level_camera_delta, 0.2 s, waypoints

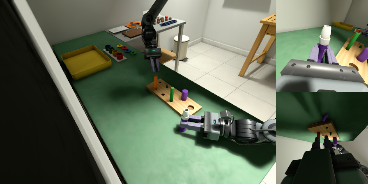R 64 450 684, 10 71 -70, 95 14 27, 19. L 149 481 341, -93 14 34, 35 0 94, 25. Base. Camera 535, -5 67 74, 100 8 0

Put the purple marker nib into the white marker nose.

R504524518501513489500 L500501500500500500475 B500500500
